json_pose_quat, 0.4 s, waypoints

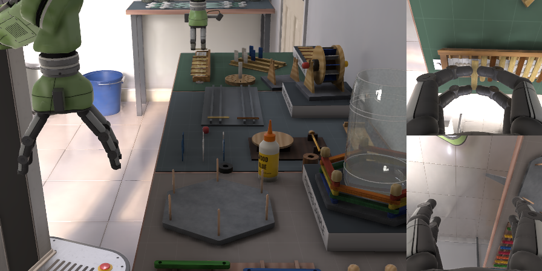R 461 -416 129, 0 0 -100, 89 45 0, 126, tips 18 -74 147, 18 74 147, -18 74 147, -18 -74 147. L 243 722 35, 0 -1 -100, 34 -94 0, 6, tips 19 11 130, 18 -10 130, -18 -11 130, -18 11 130. Base. Camera 951 -1079 503, -33 86 -39, 93 35 -1
{"right": {"position": [0.461, -0.416, 0.129], "rotation": [0.002, 0.523, 0.853, -0.001], "gripper": 0.126, "thumb": [0.018, -0.074, 0.147], "index": [0.018, 0.074, 0.147], "middle": [-0.018, 0.074, 0.147], "ring": [-0.018, -0.074, 0.147]}, "left": {"position": [0.243, 0.722, 0.035], "rotation": [0.003, 0.985, 0.173, -0.002], "gripper": 0.006, "thumb": [0.019, 0.011, 0.130], "index": [0.018, -0.010, 0.130], "middle": [-0.018, -0.011, 0.130], "ring": [-0.018, 0.011, 0.130]}, "base": [0.000, 0.000, 0.000]}

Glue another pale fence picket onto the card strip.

{"right": {"position": [0.461, -0.415, 0.130]}, "left": {"position": [0.247, 0.723, 0.014], "rotation": [0.000, 0.984, 0.180, 0.000], "gripper": 0.000, "thumb": [0.019, 0.008, 0.128], "index": [0.018, -0.006, 0.128], "middle": [-0.018, -0.006, 0.127], "ring": [-0.018, 0.005, 0.127]}}
